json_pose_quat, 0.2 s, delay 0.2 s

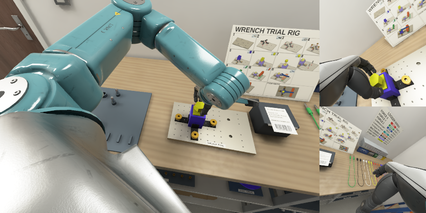R 537 -279 345, 1 1 -100, 100 0 0, 96, tips 15 -12 123, 21 106 124, 4 106 125. L 437 224 120, 3 4 -100, -60 -80 -5, 46, tips 16 -16 124, 24 -77 126, 6 -77 125. Base. Head 50 50. Camera 105 59 517, 42 49 -76, 76 -65 0
{"right": {"position": [0.537, -0.279, 0.345], "rotation": [0.000, -0.708, -0.706, -0.004], "gripper": 0.096, "thumb": [0.015, -0.012, 0.123], "index": [0.021, 0.106, 0.124], "middle": [0.004, 0.106, 0.125]}, "left": {"position": [0.437, 0.224, 0.120], "rotation": [0.024, -0.948, 0.318, -0.008], "gripper": 0.046, "thumb": [0.016, -0.016, 0.124], "index": [0.024, -0.077, 0.126], "middle": [0.006, -0.077, 0.125]}, "base": [0.000, 0.000, 0.000], "head": [0.868, 0.867]}

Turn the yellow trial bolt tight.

{"right": {"position": [0.537, -0.279, 0.344]}, "left": {"position": [0.437, 0.224, 0.119], "rotation": [0.024, -0.940, 0.340, -0.009], "gripper": 0.031, "thumb": [0.015, -0.024, 0.124], "index": [0.024, -0.068, 0.126], "middle": [0.006, -0.071, 0.125]}, "head": [0.866, 0.866]}
